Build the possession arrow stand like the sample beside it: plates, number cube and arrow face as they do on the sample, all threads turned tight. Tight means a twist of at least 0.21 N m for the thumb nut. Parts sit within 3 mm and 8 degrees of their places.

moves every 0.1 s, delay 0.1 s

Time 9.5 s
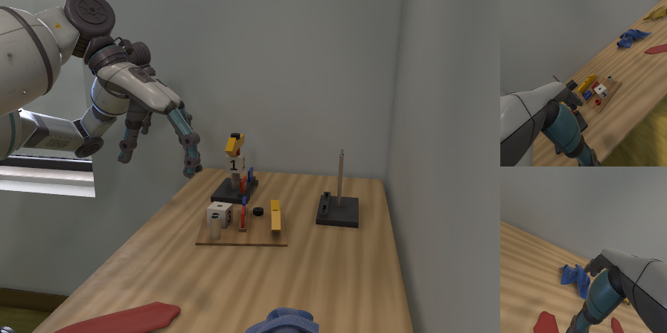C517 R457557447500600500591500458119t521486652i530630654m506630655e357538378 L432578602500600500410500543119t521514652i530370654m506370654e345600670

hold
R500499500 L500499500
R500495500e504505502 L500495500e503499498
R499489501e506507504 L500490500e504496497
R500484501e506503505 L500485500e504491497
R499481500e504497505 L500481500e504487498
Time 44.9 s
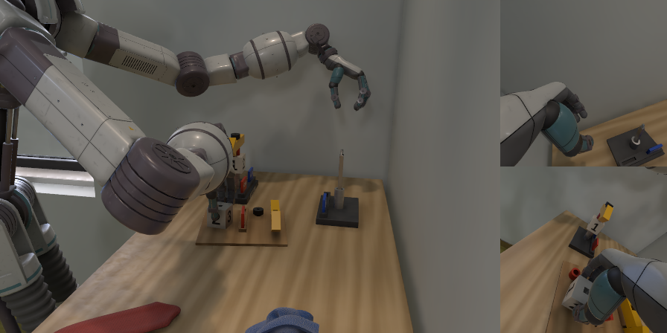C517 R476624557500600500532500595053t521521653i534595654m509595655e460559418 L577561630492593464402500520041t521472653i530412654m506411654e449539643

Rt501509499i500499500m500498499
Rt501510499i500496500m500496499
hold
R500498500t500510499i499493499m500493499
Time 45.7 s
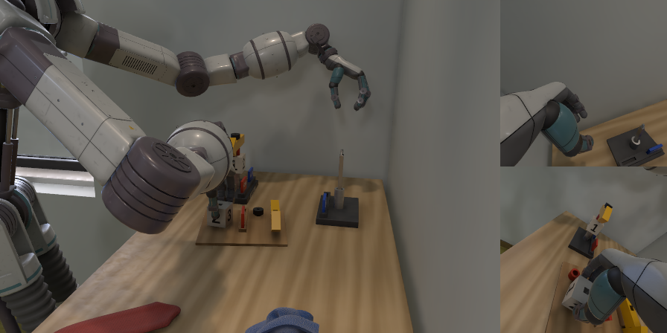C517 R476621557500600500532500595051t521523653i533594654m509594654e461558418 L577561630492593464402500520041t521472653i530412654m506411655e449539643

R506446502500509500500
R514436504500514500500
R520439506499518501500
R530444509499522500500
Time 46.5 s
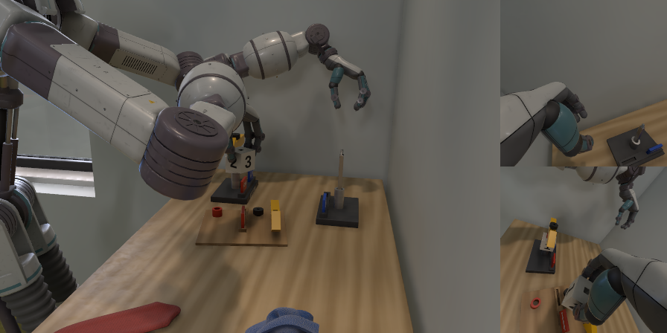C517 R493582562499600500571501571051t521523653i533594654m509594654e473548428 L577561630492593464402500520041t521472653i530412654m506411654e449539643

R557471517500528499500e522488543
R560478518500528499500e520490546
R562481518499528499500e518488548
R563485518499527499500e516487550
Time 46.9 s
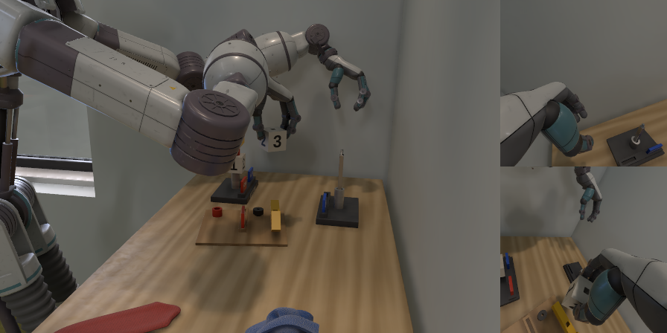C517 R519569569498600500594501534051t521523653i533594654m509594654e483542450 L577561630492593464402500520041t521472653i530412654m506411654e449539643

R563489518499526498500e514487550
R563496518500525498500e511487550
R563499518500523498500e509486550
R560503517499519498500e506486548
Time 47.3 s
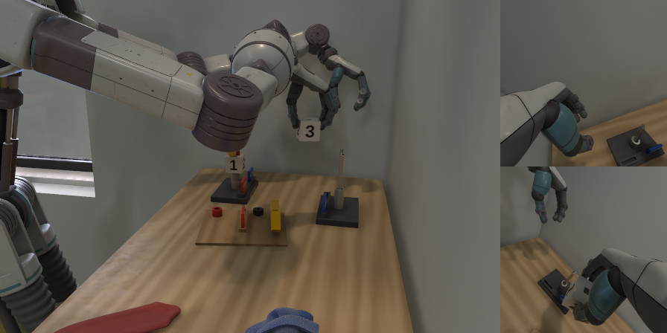C517 R542566576498600500600502502051t521523653i533594654m509594654e487538465 L577562630492593464402500520041t521472653i530412654m506411655e448539643

R553509515499515499500e503489544
R537513510500510499500e501495531
R521512506500505498500
R509512502
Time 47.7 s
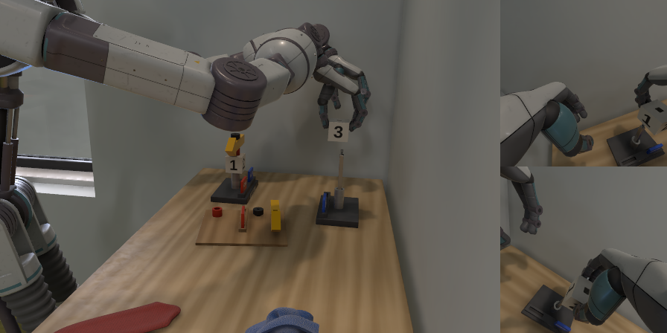C517 R562568582497600500598503480051t521523653i533594654m509594654e489533483 L577561630492593464402500520041t521472653i530412654m506411654e448539643

R502510500500501498500
R500507499
R500505500
hold
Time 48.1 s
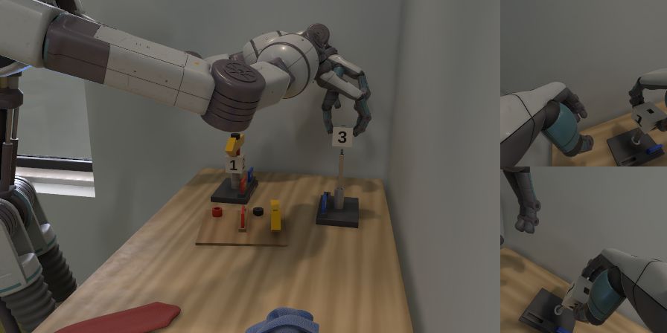C517 R564572583499600500598501478051t521523653i533594654m509594654e488535485 L577561630492593464402500520041t521472653i530412654m506411654e449539643

hold
hold
hold
R500502500
R500504500499499500500
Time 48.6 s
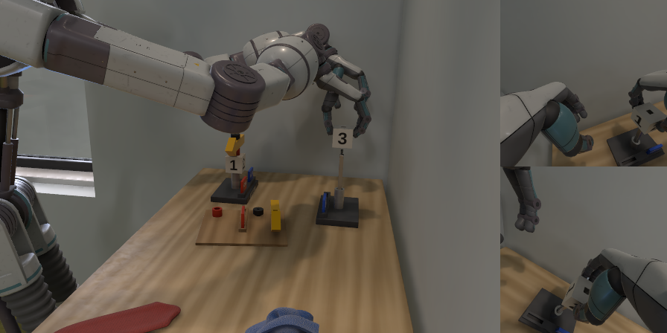C517 R565573583500600500598500478051t521523653i533594654m509594654e488535485 L577561630492593464402500520041t521472653i530412654m506411654e449539643

R500507500
R500509500499500500500
R500511500
R499511500
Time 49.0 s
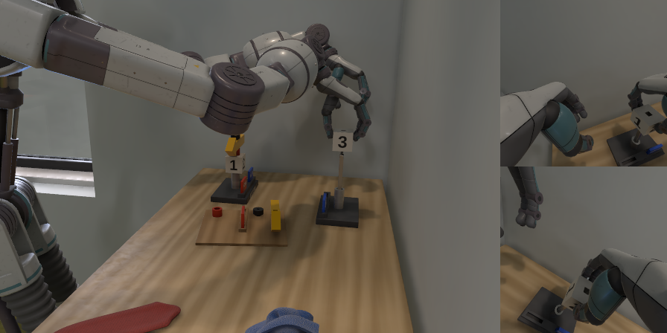C517 R565576583500600499598500479051t521523653i533594654m509594654e488536485 L577561630492593464402500520041t521472653i530412654m506411654e449539643

R500510500
R500511500
R500516500
R500522500e497507500
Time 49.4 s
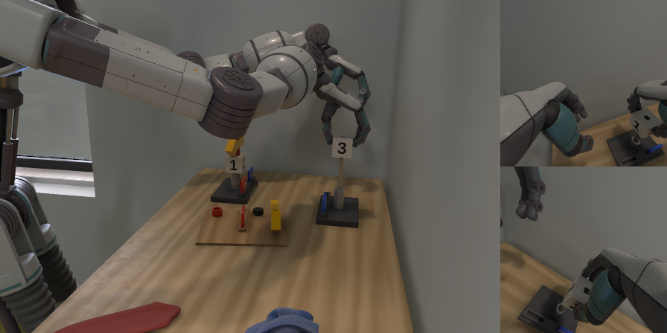C517 R565582583500600499598500479051t521523653i533594654m509594654e487539486 L577561630492593464402500520041t521472653i530412654m506411654e449539643

R500530500e496510500
R500535500e494513501
R499539500e493517502
R500536500e493515502
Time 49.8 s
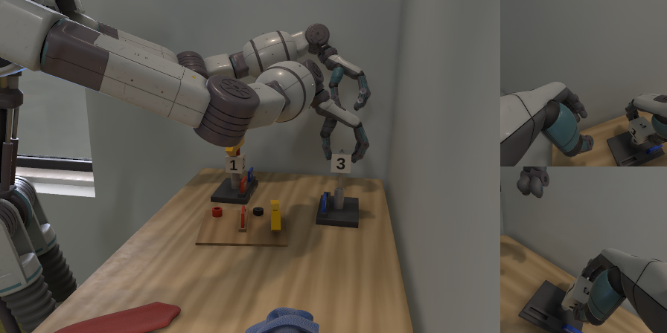C517 R564594583499600499598500479051t521522653i533594654m509594654e485542486 L577561630492593464402500520041t521472653i530412654m506411654e448539643

R500530500e494512502
R500523500
R500514500
R499508500
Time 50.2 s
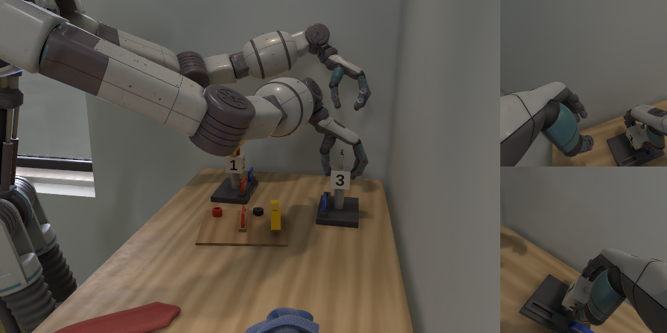C517 R565605583499600499598500479051t521522653i533594654m509594654e483547487 L577561630492593464402500520041t521472653i530412654m506411654e448539643

hold
R500500500
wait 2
Rt501509499i500496499m499496499
Rt500503500i500499500m500499500
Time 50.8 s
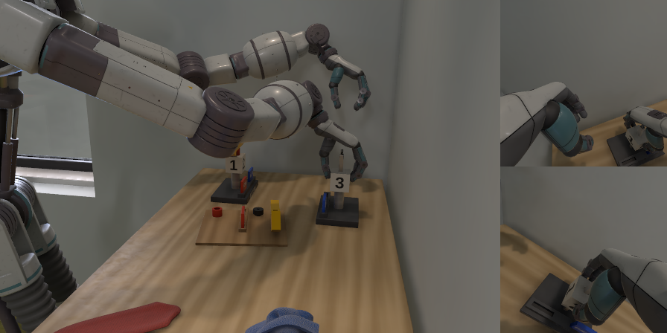C517 R565606583500600499598500479053t521522653i533595654m509595655e482548487 L577561630492593464402500520041t521472653i530412654m506411654e448539643

Rt500499500i500501500m500501500
hold
Rt500499500i500501500m500501500
R500499500t500499500i500501500m500501500
R500493500t500497500i500503500m500503500
R500484497t500493500i500506500m500506500
R497476484500499500500t500493500i500507500m500506500
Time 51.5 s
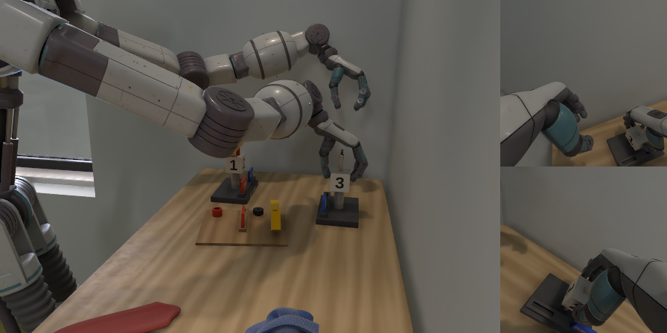C517 R565604583500600499598500479058t521519653i533598654m509598655e483547486 L577561630492593464402500520041t521472653i530412654m506411654e448539643

R493474468499499501500i500504500
R487480450498498501500i500502500m500502500e503497447
R481487441497497501500e499499437
R474493438497497501500e493502433
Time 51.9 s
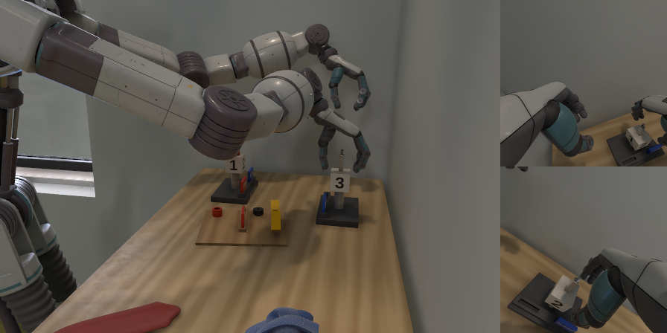C517 R562596572500600498598500480069t521513653i533603654m509603655e484546474 L577561630492593464402500520041t521472653i530412654m506411654e448539643

R466497442497496502500e489504436
R457499450496496502500e486503441
R449502458496496502500e484504449
R441504471496496502500e484506460
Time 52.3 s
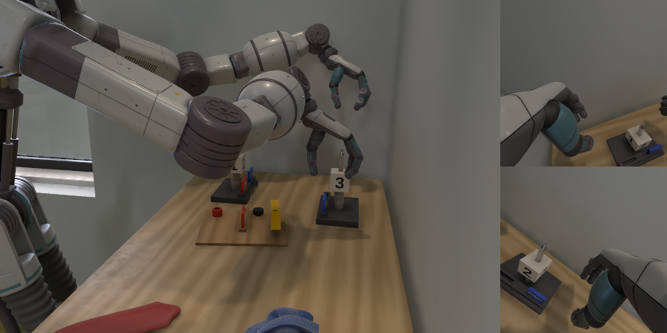C517 R547593546500600493599499486070t521513653i533603654m509603655e478548442 L577561630492593464402500520041t521472653i530412654m506411654e449539643

R436507483496496502500e485508473
R434511498495496502500e489512489
R435513510496496502500e493515502
R437518521496496502500e495519515
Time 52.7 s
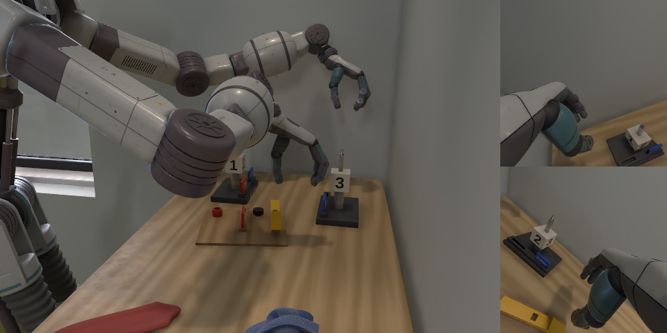C517 R521596540500599488600499492070t521513653i533603654m509603655e473553435 L577561630492593464402500520041t521472653i530412654m506411654e449539643

R441520527496497502500e497521525
R448523530496497501500e497521530
R457526528497498501500e496521529
R471525519e495517521
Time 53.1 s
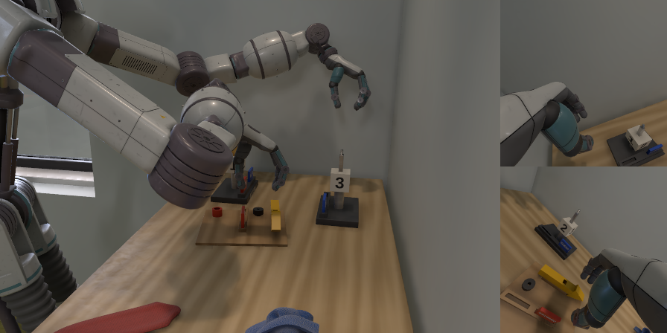C517 R498604550500599484600499496070t521513653i533603654m509603655e471561445 L577561630492593464402500520041t521472653i530412654m506411654e449539643

R486519511499499501500
R496511504
hold
hold
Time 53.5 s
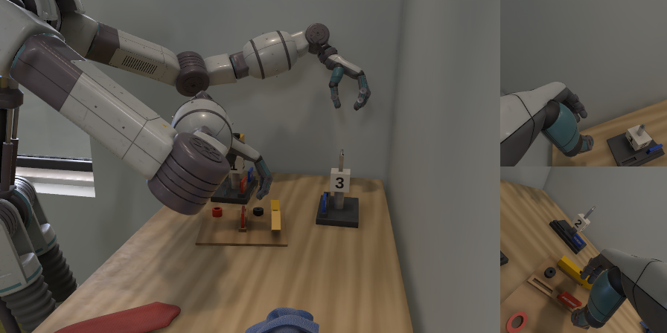C517 R493611554500598482600500497070t521513653i533603654m509603655e470564449 L577561630492593464402500520041t521472653i530412654m506411655e449539643

hold
R500501500t500503500i500498500m500498500
R500503500t500506500i500495500m500495500
R500505499t500509500i500491500m500491500
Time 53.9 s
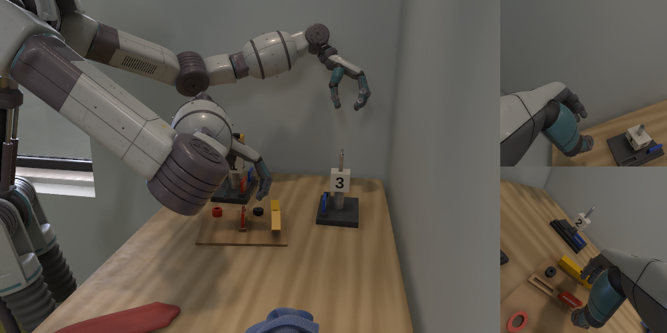C517 R493611554499598483600500497065t521515653i533601654m509601655e470564449 L577561630492593464402500520041t521472653i530412654m506411654e449539643

R500507499t500511500i500489500m500490500
R500508500t500511500i500489500m500489500
R500508500t500509500i500489500m500489500
R500508500t500509500i500489500m500489500
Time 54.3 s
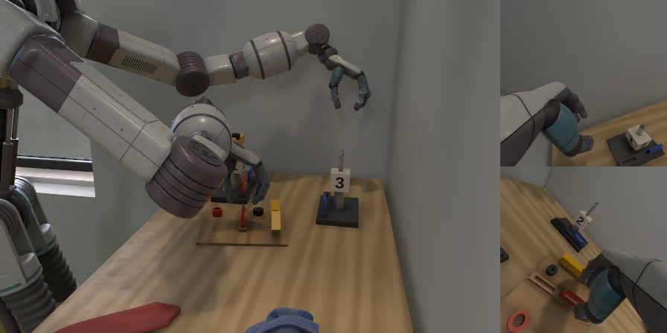C517 R493614554499598483600500497042t521526653i533589654m509589655e469565448 L577561630492593464402500520041t521472653i530412654m506411654e449539643

R500508500t500509500i500495500m500495500
R500508500t500503500i500495500m500495500
R500508500t500503500
R500508500t500501500i500499500
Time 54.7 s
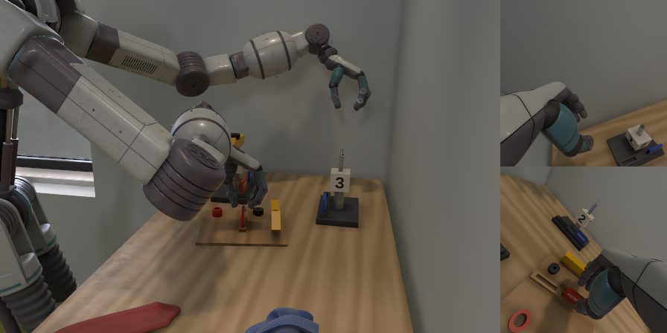C517 R493618554499598483600500497025t521534653i533580655m509580655e468567448 L577561630492593464402500520041t521472653i530412654m506411654e449539643

R500508500t501506499i500497499m500497499
R500508500t500502500i500499500m500500499
R500507500m500501500
R500506500e500499499
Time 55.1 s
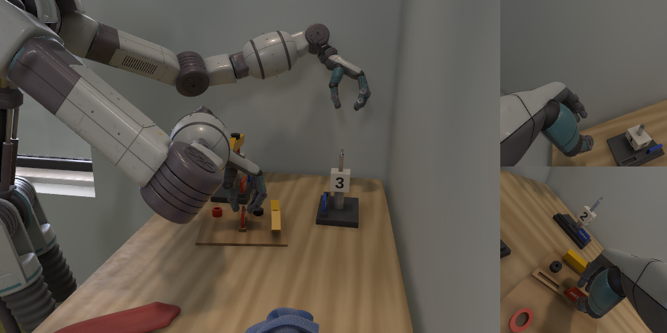C517 R493621554499598483600500497021t522537653i534579654m509579654e467568448 L577561630492593464402500520041t521472653i530412654m506411654e449539643

R500506500
R500505500
R500505500
R500504500
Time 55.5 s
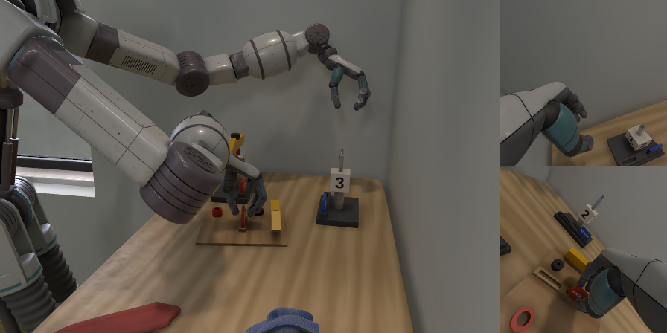C517 R493623554499598483600500497022t521537653i534579655m509580654e467568448 L577561630492593464402500520041t521472653i530412654m506411654e448539643

R500504500
R500503500
R500502500
hold
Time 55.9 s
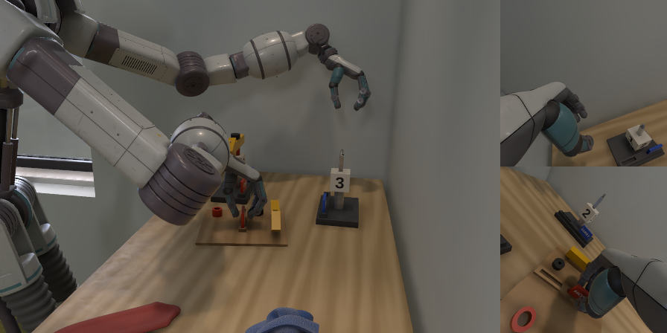C517 R493624554499598483600500497022t521537653i534579655m509580654e467568448 L577561630492593464402500520041t521472653i530412654m506411654e448539643

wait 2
Rt500504500i500497500m500497500
Rt500505500i500495500m500495500
Rt500505500i500495500m500495500
Rt500505500i500495500m500495500
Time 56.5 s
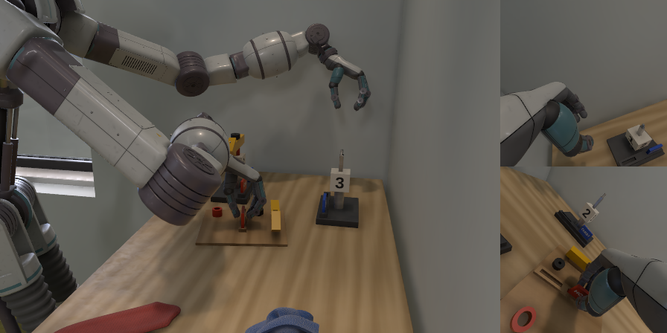C517 R493624554499598483600500497013t522541653i534574655m509575654e467569448 L577561630492593464402500520041t521472653i530412654m506411654e448539643

Rt500504500i500495500m500495500
Rt500505500i500495500m500495500
Rt500505500i500494500m500495500
Rt500501500i500499500m500499500
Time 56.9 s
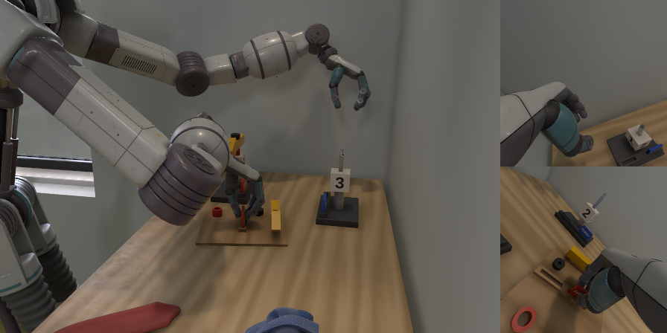C517 R493624554499598483600500497005t522544654i534570655m509571655e467569448 L577561630492593464402500520041t521472653i530412654m506411654e448539643

Rt500507497i499497498m500497498
Rt501514495i498494497m499495497
Rt502517494i498492497m499493496
hold
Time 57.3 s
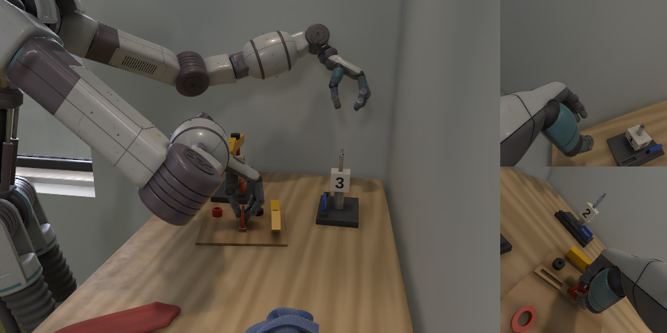C517 R493624554499598483600500497003t521546653i533570655m509570654e466569448 L577561630492593464402500520041t521472653i530412654m506411654e448539643

R500499500i499491497m499493497
R500497500
R500492500
R500484500
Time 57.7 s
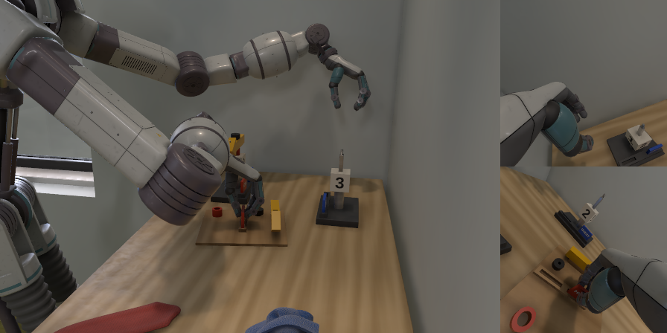C517 R493623554499598483600500497003t522546653i534569655m508570654e467568448 L577561630492593464402500520041t521472653i530412654m506411655e448539643

R505477511
R514472529500501500500e515490532
R522473546500503500500e519489549
R526479554500504500500e517490557
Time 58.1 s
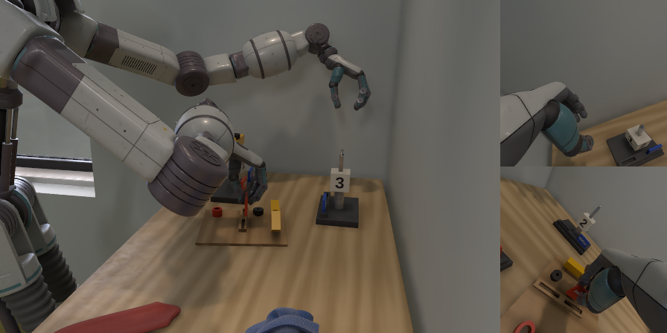C517 R496614561499599483600500496003t521546653i534569655m508570654e470566453 L577561629492593464402500520041t521472653i530412654m506411654e449539643

R529485554500504500500e512491558
R534487552500504500500e510489557
R539490549500504499500e507486554
R542496545500504499500e505485552
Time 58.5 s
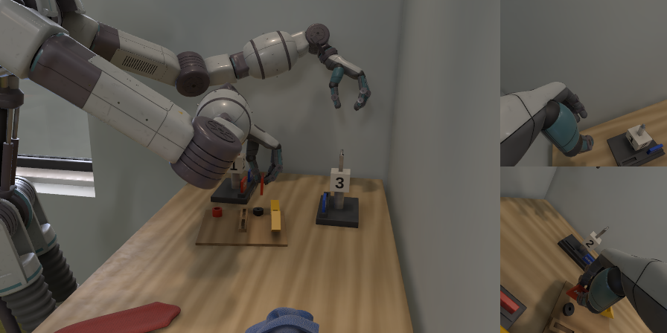C517 R509608583497598482600501490003t521546653i534569655m508570654e475562477 L577561630493593464402500520041t521472653i530412654m506411654e449539643

R548500539501504499500e504484547
R554503532501504499500e503483542
R558507523501504498500e502483537
R561508514501504498500e508471531
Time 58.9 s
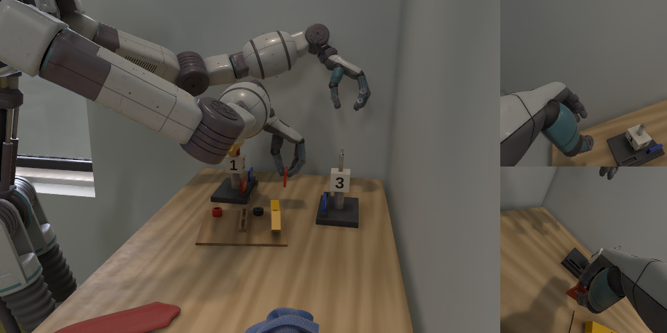C517 R531609600495598482599502483003t521546653i534569655m508570654e477553502 L577561630492593464402500520041t521472653i530412654m506411654e448539643

R561507505501504498500e513459525
R559505498502503498500e513457521
R548505494502502498500e507472516
R532506493e502489508
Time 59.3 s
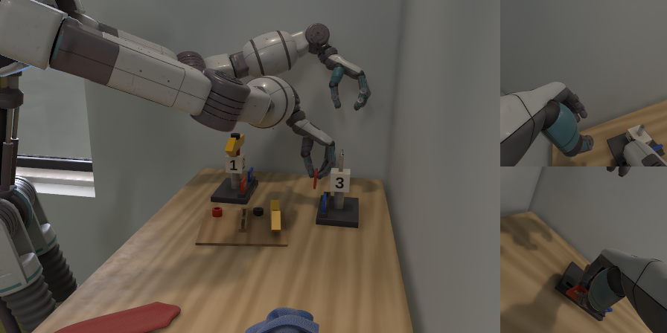C517 R554611601495598482598501479003t521546653i534569655m508570654e481538512 L577561630492593464402500520041t521472653i530412654m506411654e448539643

R516508494
R507507496
R502506498
R500506499
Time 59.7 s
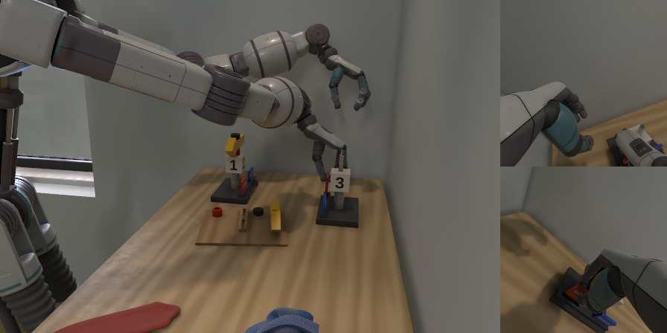C517 R558614600496598483598500479003t521546653i534569655m508570654e480538513 L577561630492593464402500520041t521472653i530412654m506411654e448539643

hold
R500502500
hold
hold
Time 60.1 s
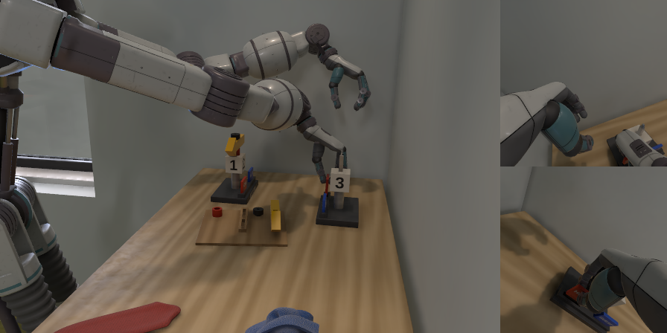C517 R558615600496599483598500479003t521546653i534569655m508570654e480539513 L577561630492593464402500520041t521472653i530412654m506411654e448539643

hold
R501502501497501500500
R501505502494501500500
R500506503492501500500
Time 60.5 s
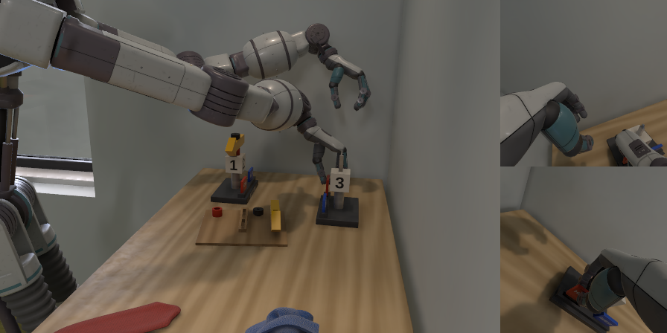C517 R558616600496598481598500478003t521546653i534569655m508570654e480539515 L577561630492593464402500520041t521472653i530412654m506411654e448539643

R500506502493500500500
R500505501495500499500
R500504500
hold
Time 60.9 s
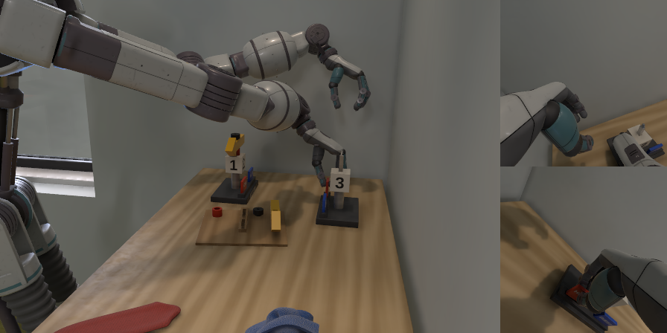C517 R558619600497596472597497478003t521546653i534569655m508570654e476538524 L577561630492593464402500520041t521472653i530412654m506411654e448539643

R499501500
R498501501
R498501501
R500501502
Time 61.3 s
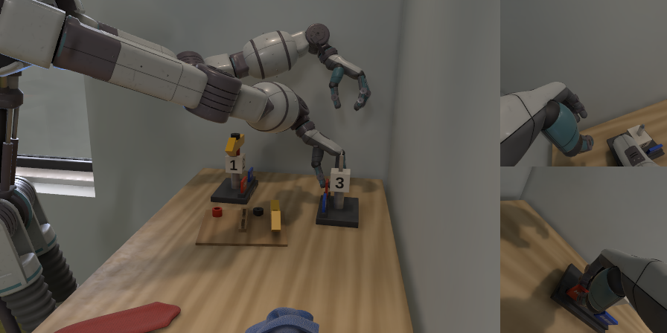C517 R558619600497596473597497478003t521546653i534569655m508570654e476538524 L577561630492593464402500520041t521472653i530412654m506411654e449539643

R502501502
R501502501502500500500
R501502499504500500500
R500503496507500499500
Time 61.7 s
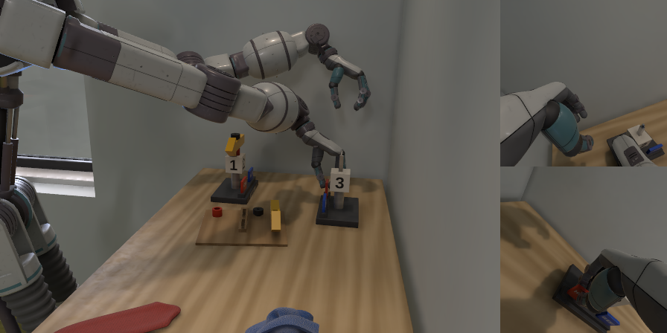C517 R558620601497597475597497478003t521546653i534569655m508570654e476539523 L577561630492593464402500520041t521472653i530412654m506411654e448539643

R500504495509500498500
R500507495
R499507498
R499505501
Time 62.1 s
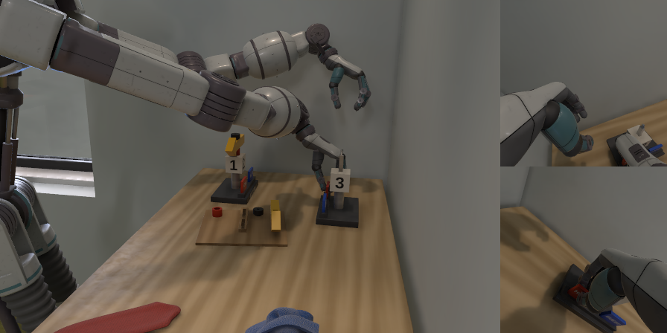C517 R558622599498598483597498477003t522546653i534569655m508570654e478542516 L577561630492593464402500520041t521472653i530412654m506411654e448539643

hold
hold
hold
Rt501512496i498493497m500495497
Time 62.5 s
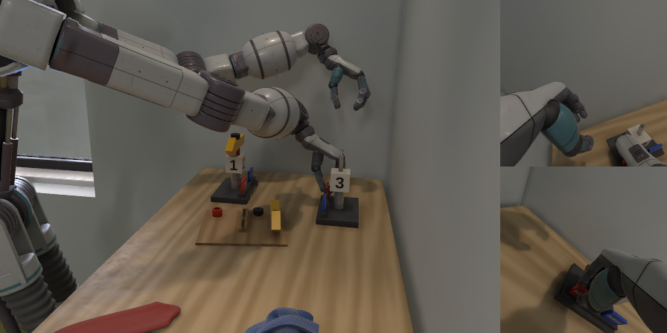C517 R558622600499598483597497477003t521546653i534569655m508570654e478542516 L577561630492593464402500520041t521472653i530412654m506411654e448539643

Rt500504499i499498499m500498499
Rt500499500i500501500m500501500
hold
Rt500499500i500501500m500501500
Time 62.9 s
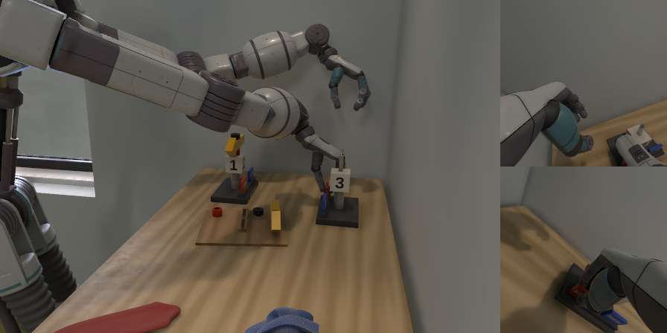C517 R558622600498598483597498477006t521544653i534570655m509571654e478542516 L577561630492593464402500520041t521472653i530412654m506411654e448539643

R500500500i500501500m500501500
R500493501t500497500i500503500m500503500
R501483503t501493500i500508500m500507500
R501466506t501490500i500510500m500509500e509482497
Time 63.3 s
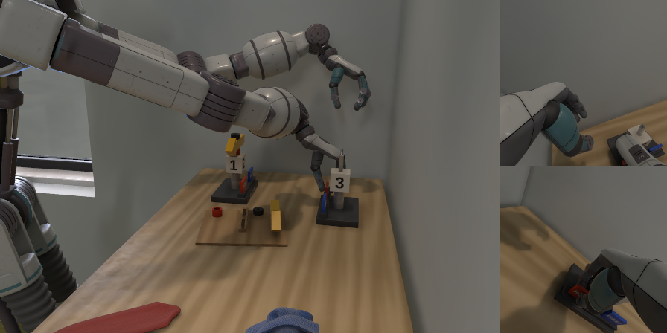C517 R558621600498598483597498477010t521543653i534572655m509573654e478542516 L577561630492593464402500520041t521472653i530412654m506411654e449539643

R498454507500499500500t500489500i500511500m500511500e512477493
R486450503501494500500t500489500i500511500m500511500e516480475
R471456497501489501500i500508500m500508500e517488457
R457467488502484501500e517496443
